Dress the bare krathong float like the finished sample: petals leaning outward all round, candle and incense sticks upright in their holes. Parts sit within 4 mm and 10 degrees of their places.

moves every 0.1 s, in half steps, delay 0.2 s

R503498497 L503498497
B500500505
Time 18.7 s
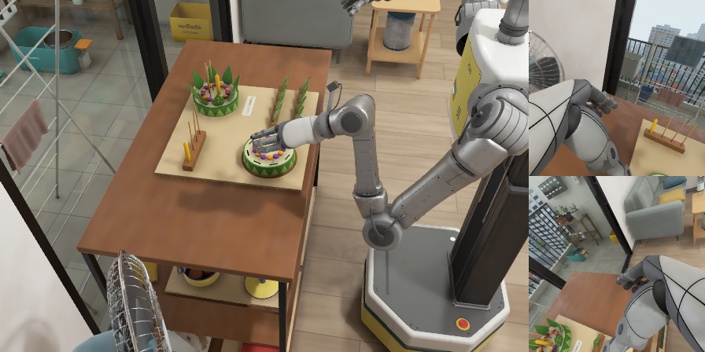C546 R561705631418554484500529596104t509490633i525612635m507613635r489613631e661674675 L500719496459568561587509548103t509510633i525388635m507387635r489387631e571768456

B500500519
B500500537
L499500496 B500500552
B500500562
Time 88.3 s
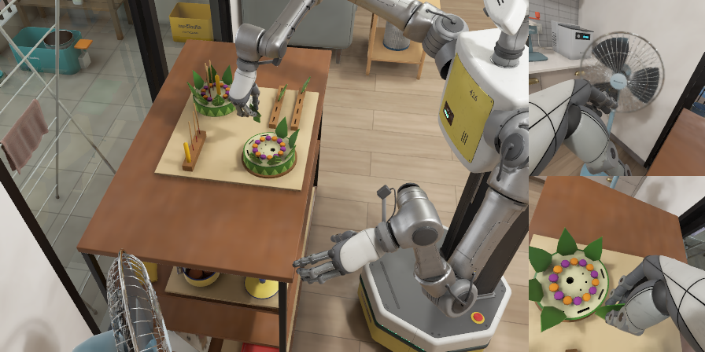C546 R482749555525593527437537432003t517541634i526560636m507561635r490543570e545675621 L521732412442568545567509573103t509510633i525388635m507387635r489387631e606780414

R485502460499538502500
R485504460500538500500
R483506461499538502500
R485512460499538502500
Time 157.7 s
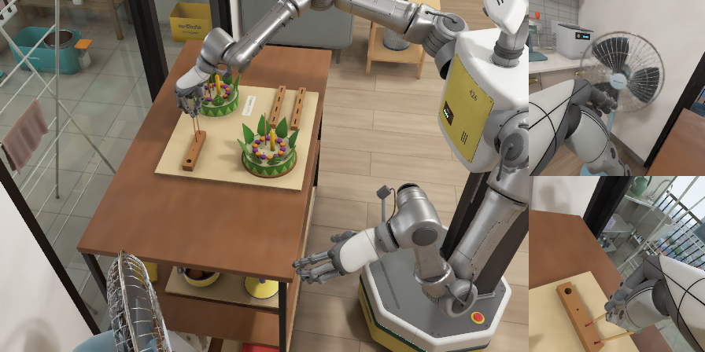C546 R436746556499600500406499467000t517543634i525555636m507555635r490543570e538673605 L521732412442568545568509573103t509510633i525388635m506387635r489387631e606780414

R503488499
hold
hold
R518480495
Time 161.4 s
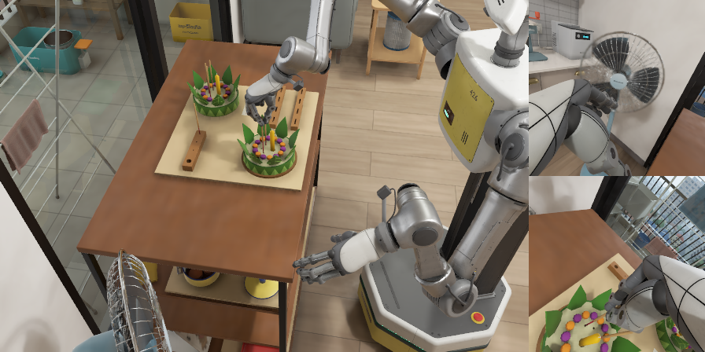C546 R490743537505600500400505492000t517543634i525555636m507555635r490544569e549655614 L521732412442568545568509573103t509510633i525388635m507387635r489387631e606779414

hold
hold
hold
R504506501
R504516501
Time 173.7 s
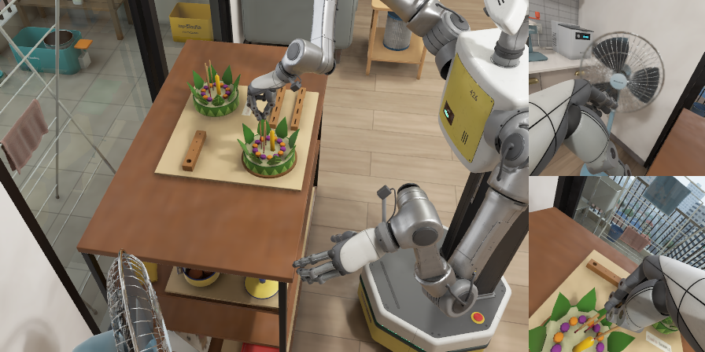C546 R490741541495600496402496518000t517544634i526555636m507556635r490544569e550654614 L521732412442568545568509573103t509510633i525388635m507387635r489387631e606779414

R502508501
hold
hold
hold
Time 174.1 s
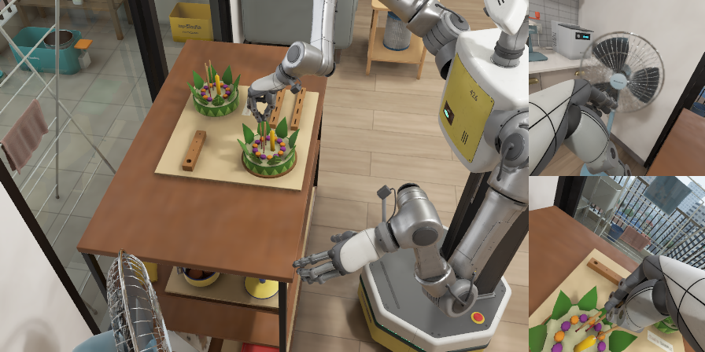C546 R490743541495600496402496518000t517544634i526555636m507556635r490544569e549655614 L521732412442568545568509573103t509510633i525388635m506387635r489387631e606779414

hold
R502492501
R502488501
R502490501
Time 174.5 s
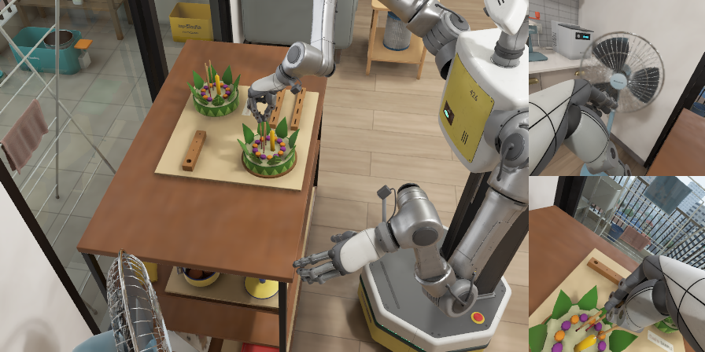C546 R490743541495600496402496518000t517544634i526555636m507556635r490544569e549655614 L521732412442568545568509573103t509510633i525388635m507387635r489387631e606779414

hold
hold
hold
R501502503
R501504503
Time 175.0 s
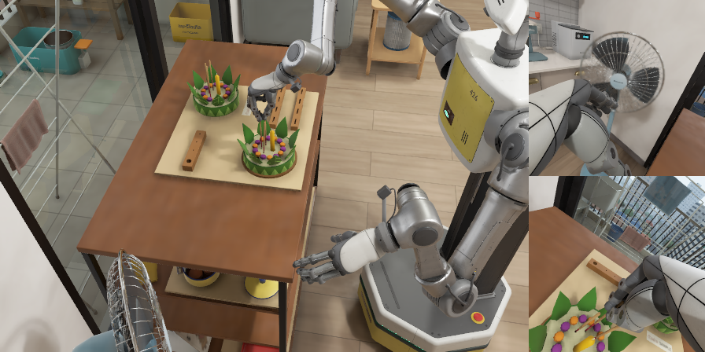C546 R490742541495600496402496518000t517544634i526555636m507556635r490544569e549655614 L521732412442568545568509573103t509510633i525388635m507387635r489387631e606779414

R501506503
R501508503
R501508503
R502508501e495502494
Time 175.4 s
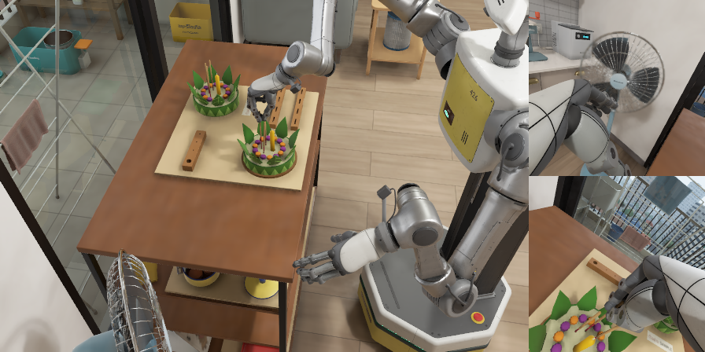C546 R489743542495600496402496518000t517544634i526555636m507556635r490544569e549656615 L521732412442568545568509573103t509510633i525388635m506387635r489387631e606779414

Re497500495
hold
hold
hold
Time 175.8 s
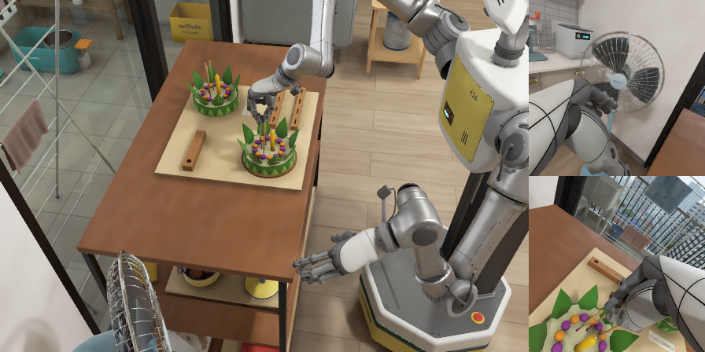C546 R489744542495600496402496518000t517544634i526555636m507556635r490544569e549656614 L521732412442568545567509573103t509510633i525388635m506387635r489387631e606780414

R502508501
R502516501501500503500
R504520499
R504516499
R503510499
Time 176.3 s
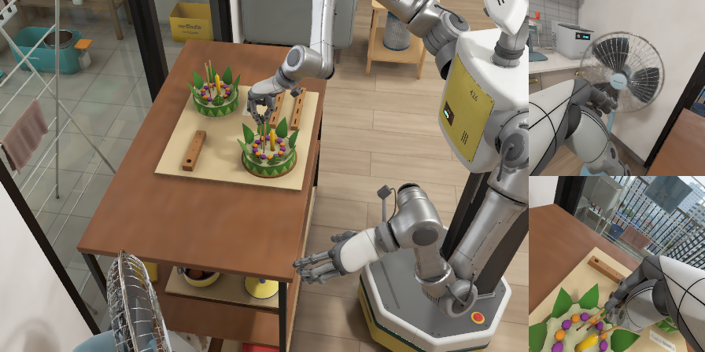C546 R489747542494600497402495518000t517544634i526555636m507556635r490544569e548658614 L521732412442568545567509573103t509510633i525388635m507387635r489387631e606780414

hold
hold
hold
hold
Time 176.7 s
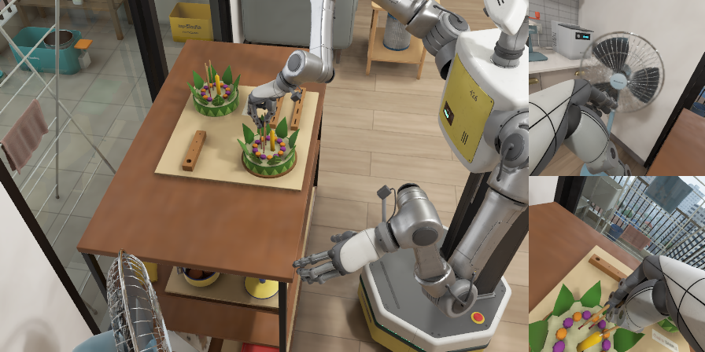C546 R490749541494600497402495518000t517544634i526555636m507556635r490544569e547659613 L521732412442568545568509573103t509510633i525388635m506387635r489387631e606780414

R504498501t500501500
Rt500498500i500502500m500503500r500500501
R504498501t499494500i501510501m500507500r500499502
R504498499t499491500i501508499m500510500
Ri500509499m500508500
R502498501i499504499
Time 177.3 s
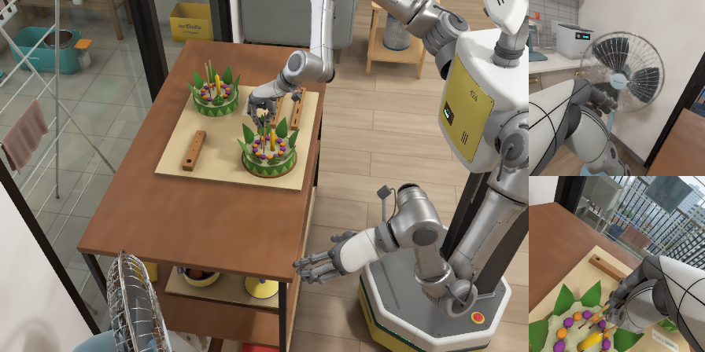C546 R490749541494600497402495518004t517541634i526561636m507560635r490543571e547659614 L521732412442568545567509573103t509510633i525388635m506387635r489387631e606780414

R499498502m500501500
R497498503
R495498503
hold
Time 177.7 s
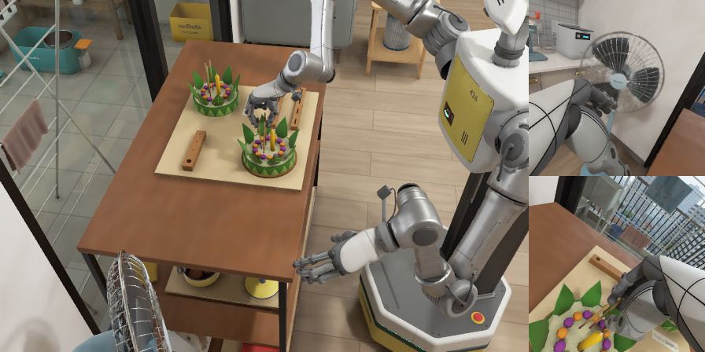C546 R490749541494600497402495518015t516535634i525566635m507566635r490543571e547659614 L521732412442568545568509573103t509510633i525388635m506387635r489387631e606780414

R504498501
R511498499
R513498498
R513498498
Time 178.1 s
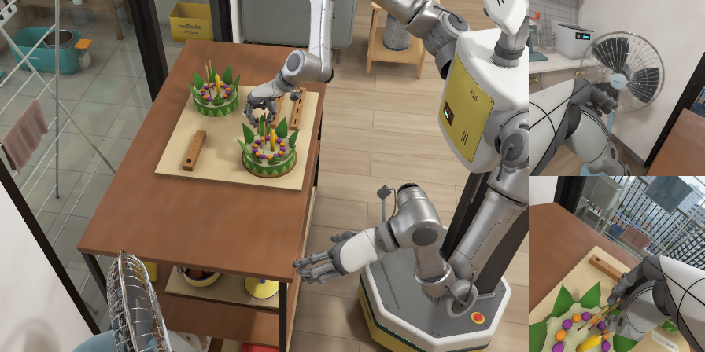C546 R489749542494600497402495518015t516535634i525566635m507566635r490543571e547659614 L521732412442568545568509573103t509510633i525388635m506387635r489387631e606780414

R513500500
R511500499e498494493
R511498499
R509496499
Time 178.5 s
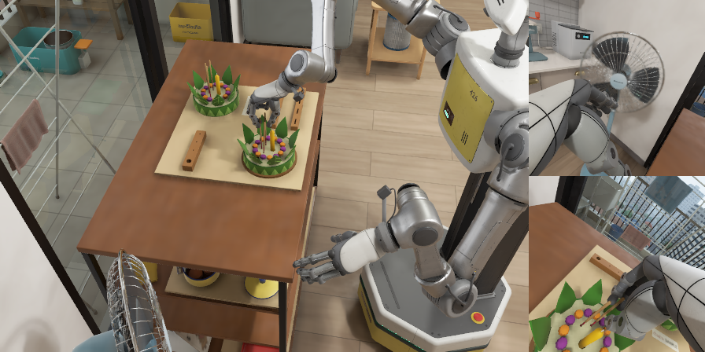C546 R492749541494600497402495518015t516535634i525566635m507566635r490543571e547658614 L521732412442568545568509573103t509510633i525388635m506387635r489387631e606779414

R504496501
R497492503
R495478503
R497460501t500498500i500502500m500502500
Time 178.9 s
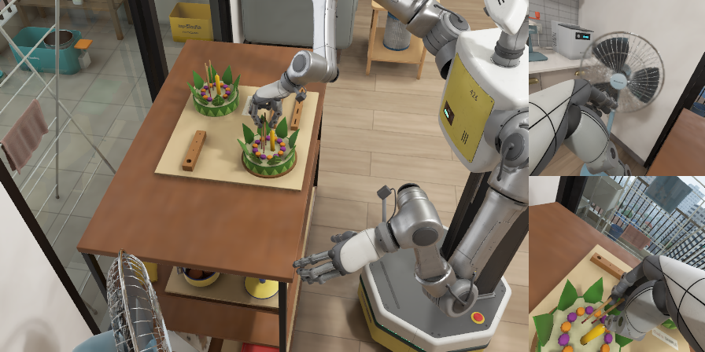C546 R492748541494600497402495518015t516535634i525566635m507566635r490543571e547657613 L521732412442568545568509573103t509510633i525388635m506387635r489387631e606779414

R501436498t499494500i500505500m500506500
R502422494501500503500t499491500i500508500m500509500
R500418473500500506500i500507501e515458480
R499428451499500510500e504462459
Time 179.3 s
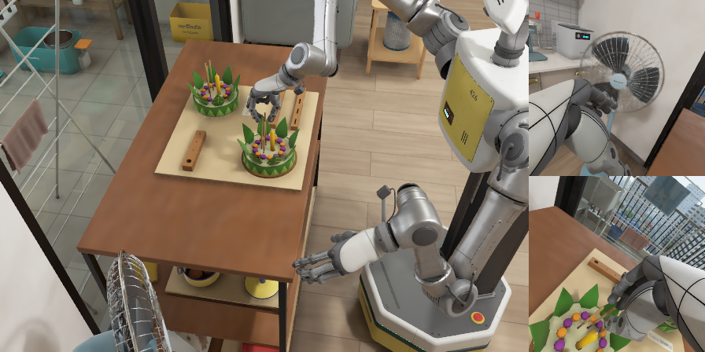C546 R491739541494600497402495518022t515531634i525570635m507570635r490543571e551652615 L521732412442568545568509573103t509510633i525388635m506387635r489387631e606779414

R497446436500500515500i500502500e492472447
R498464434500500515500e484486445
R498478447498500512500e485494453
R501486465497500510500
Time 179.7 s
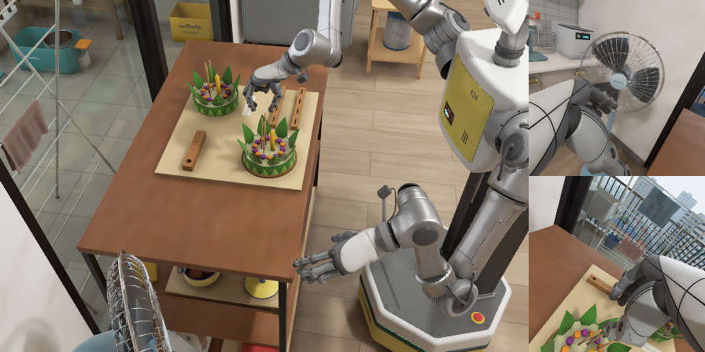C546 R490726530486599497403487518033t515526634i525575635m507575635r490543571e551645605 L521732412442568545567509573103t509510633i525388635m506387635r489387631e606779414

R501492484
R503496497499500502500
hold
hold
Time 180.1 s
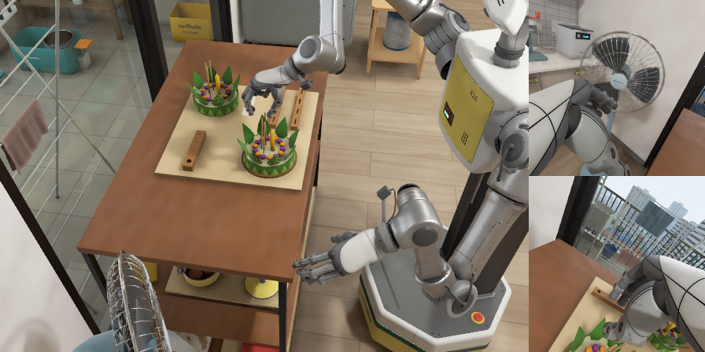C546 R490723523481598496403482518034t514526634i525576635m507576635r490543571e550645601 L521732412442568545567509573103t509510633i525388635m506387635r489387631e606780414

hold
hold
hold
hold
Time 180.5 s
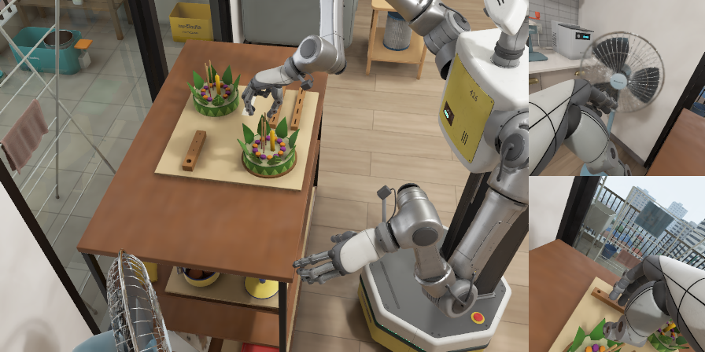C546 R490723524481598496403482518034t514526634i525576635m507576635r490543571e550645601 L521732412442568545567509573103t509510633i525388635m506387635r489387631e606780414

hold
hold
hold
hold
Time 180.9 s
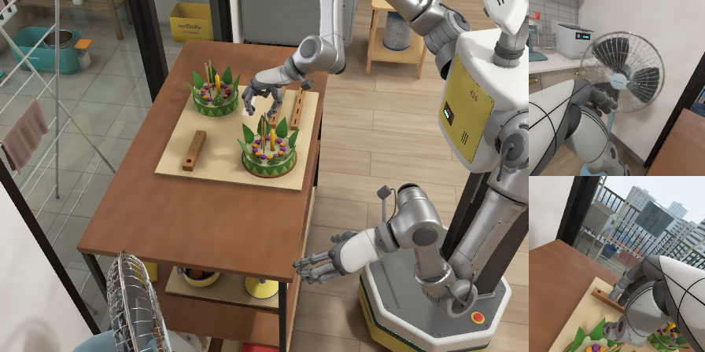C546 R490723524481598496403482518034t514526634i525576635m507576635r490543571e550645601 L521732412442568545567509573103t509510633i525388635m506387635r489387631e606780414

done
